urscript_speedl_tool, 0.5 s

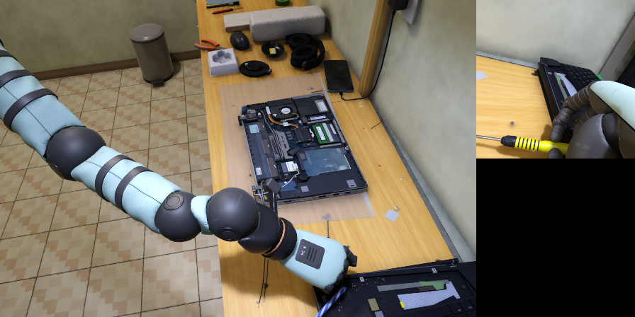R 115 586 279, 24 96 17, 90 -15 -42, 0, tips 16 35 109, 22 55 110, 5 44 67, -12 41 59, -28 39 54. Base. Camera 610, -6 73 69, 100 8 0

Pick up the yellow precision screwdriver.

speedl(in_tool([-0.004, -0.002, 0.011, 0.00, 0.00, -0.01]), a=5)
rq_move(255)
set_thumb([-0.001, -0.002, 0.000])
set_index([0.000, 0.000, 0.000])
set_middle([0.000, 0.000, 0.002])
set_ring([0.000, 0.000, 0.000])
set_little([0.000, -0.002, 0.002])
set_base([0.000, 0.000, 0.000])
